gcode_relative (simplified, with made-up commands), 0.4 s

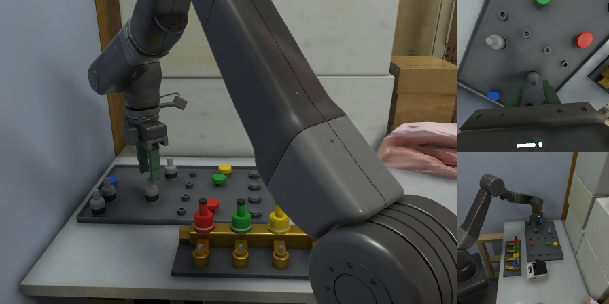R 655 149 832, 0 0 -100, -95 -32 0, 41. Base. Camera -186 249 1228, 87 -30 -39, -33 -94 -1

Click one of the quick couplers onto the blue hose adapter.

G91 G1 X-0.8 Y-1.1 Z-10.6
